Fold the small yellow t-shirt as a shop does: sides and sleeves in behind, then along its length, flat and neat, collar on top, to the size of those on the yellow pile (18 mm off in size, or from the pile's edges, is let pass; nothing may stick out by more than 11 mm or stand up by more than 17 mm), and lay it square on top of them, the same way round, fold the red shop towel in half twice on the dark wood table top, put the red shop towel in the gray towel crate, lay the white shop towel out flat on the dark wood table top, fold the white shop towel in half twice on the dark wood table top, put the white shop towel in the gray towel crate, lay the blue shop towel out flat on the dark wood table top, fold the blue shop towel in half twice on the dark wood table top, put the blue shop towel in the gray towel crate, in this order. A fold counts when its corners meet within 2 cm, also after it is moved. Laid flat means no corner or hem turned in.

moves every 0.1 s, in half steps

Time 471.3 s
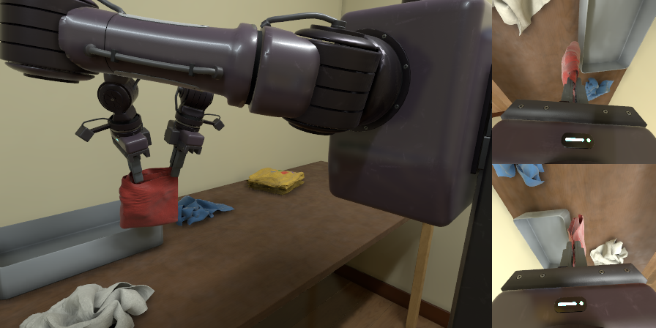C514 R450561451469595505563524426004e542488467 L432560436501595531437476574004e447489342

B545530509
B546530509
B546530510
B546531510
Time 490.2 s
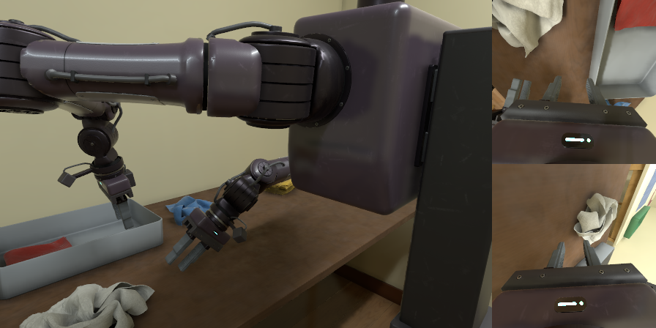C514 R461602411433568471454431444036e567550482 L428585430512598519437493578049e435499346

R497502495522480514500e484484509
R499502496522478514500
R497502495520478514500
R499504496520480514500
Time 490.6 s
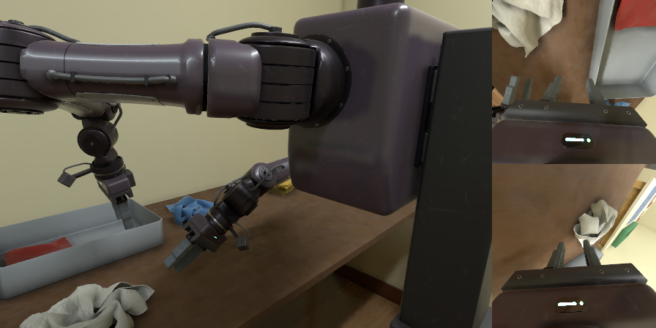C514 R460603410430565471472437428036e564547484 L428585430512598519437493578049e435499346

R499502496520480514497
R497502495520478514500
R497504495522478514500
R499504496522480512500e483482505
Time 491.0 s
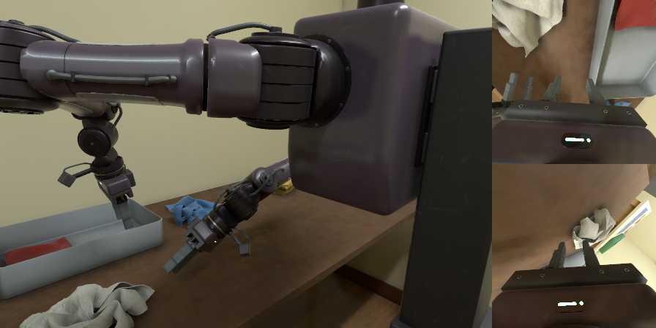C514 R459604410429563469488446417033e562545485 L428585430512598519437493578049e435499346

R499502496520480514500
R497502495520478514500
R497504495520478514500
R497504495520480514500
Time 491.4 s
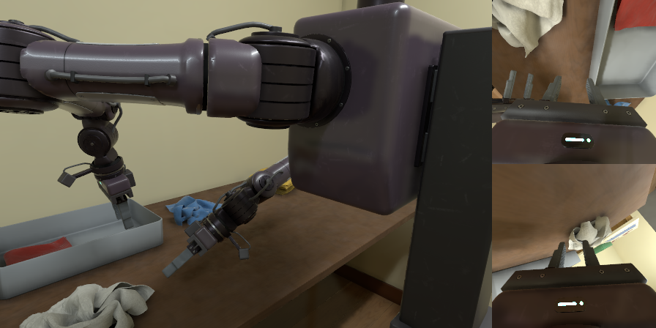C514 R458605408427560467510461408033e559542486 L428585430512598519437493578049e435499346

R499502496520480514500
R499502494520480514500e482482501
R499504496520480512500
R497502495522478514500
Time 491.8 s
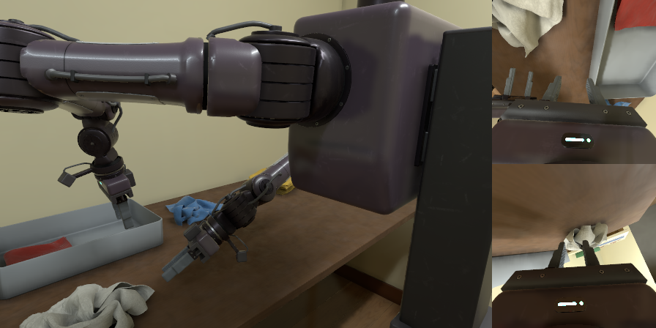C514 R457606407427558465527478406033e556538486 L428585430512598519437493578049e435499346

R497504495522478514497
R499504496520480514500
R499502494518480512500
R499500496516484511500
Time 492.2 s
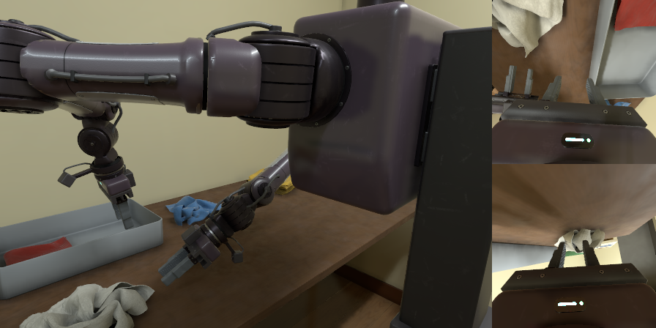C514 R455607406427556462543495410030e553536485 L428585430512598519437493578049e435499346

R500500498513488509500
R502500498
hold
R504500499500500500500
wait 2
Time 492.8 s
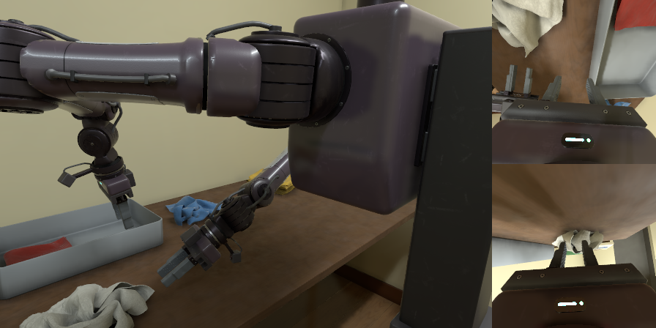C514 R455608406427556461547500412030e552535485 L428585430512598519437493578049e435499346

R502498500
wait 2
R496502497
R491508494
R485514491
R480518490e478506479
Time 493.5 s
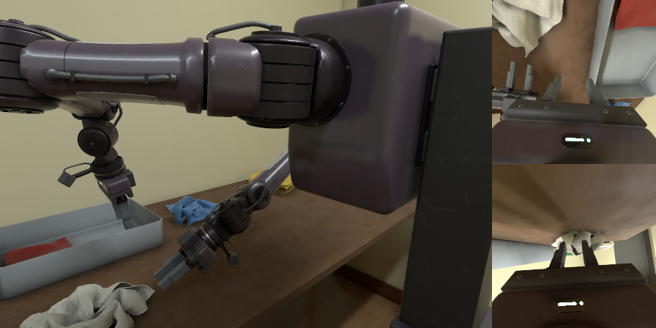C514 R453610405427556461547500412030e550537483 L428585430512598519437493578049e435499346

R478518490
R477516492
R483514493
R489510494
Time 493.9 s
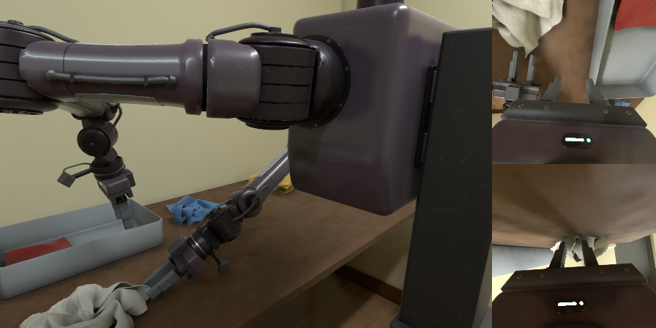C514 R448614403427556461547500412030e546539478 L428585430512598519437493578049e435499346

R496504497
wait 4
R502498500500500500470
hold
hold
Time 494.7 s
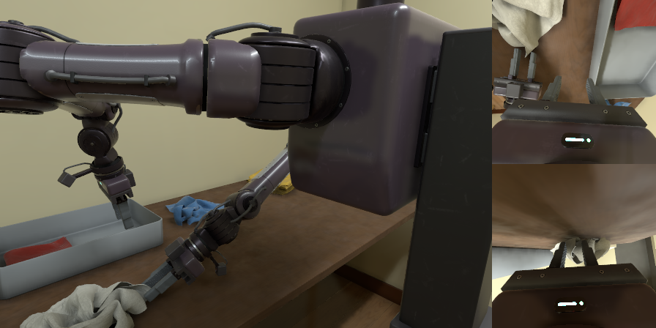C514 R447614403427556461547500412030e545539477 L428585430512598519437493578049e435499346

hold
hold
hold
hold
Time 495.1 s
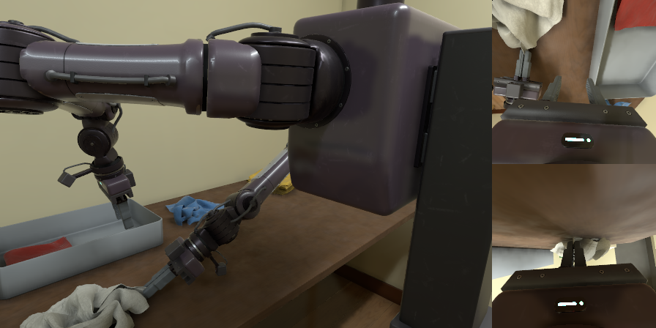C514 R447614402427556461547500412002e545539477 L428585430512598519437493578049e435499346

hold
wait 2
R502482500
R504464501
R504442501
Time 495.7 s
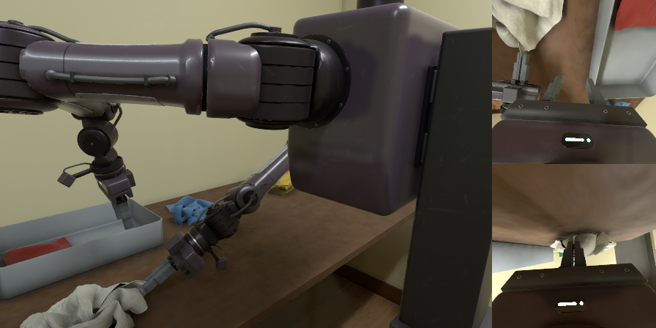C514 R447609402427556461547500412002e546538479 L428585430512598519437493578049e435499346

R504426501e497462524
R504420503e495456524
R504418503e500460522
R504418503e504462523
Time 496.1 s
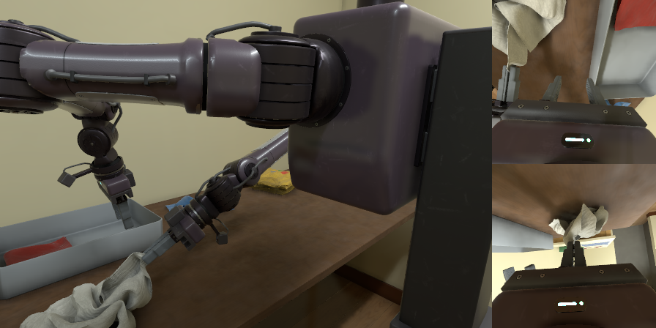C514 R447592403427556461547500412002e546529485 L428585430512598519437493578049e435499346

R506416503e502462521
R507414503500498502500e504460521 L502496498500500498500
R507410505e504458519 L502496498501500496500
R511404508500498502500e506452520 L499496494501500494500
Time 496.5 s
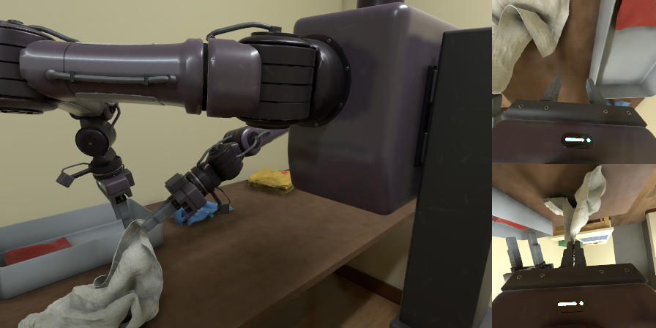C514 R448573404427555461547500412002e547520489 L428585429514597519437494578049e435499346

R515400509500496502500e510452520 L498496491501500494500
R518400512e514452521 L498494489501500494500
R522398514498496500500e518450522 L496492489501500494497
R525398519e522448523 L494490487501500494500
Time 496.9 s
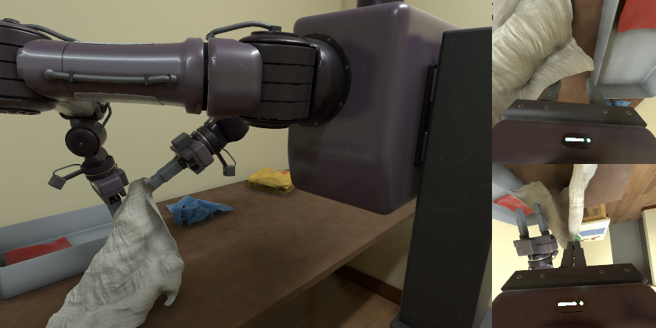C514 R452551407427555458550500413002e550509494 L426584427519596520437496578049e436499345

R526400521500498502500e525444519 L494490487501500494500
R528402522500496502500 L494492487501500494500
R528406522500496502500 L494492487501500494500
R530416524 L496492489501500494500
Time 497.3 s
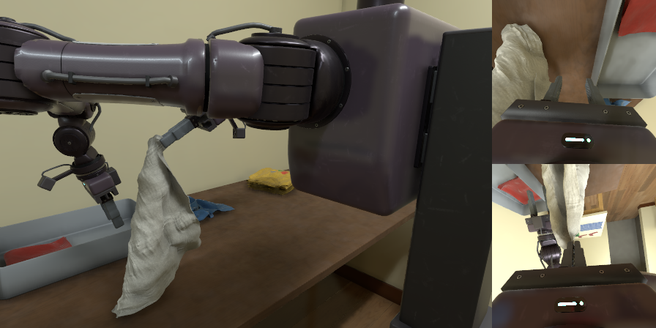C514 R458530412428554457551500414002e557498498 L424582424523595521437498578046e436499343

R532424526500496502500 L500492492503500494500
R531432528498496502500e544470517 L503492496503500494497
R532438533498496502500 L506492499503500493500
R536444537 L510492500506500491500
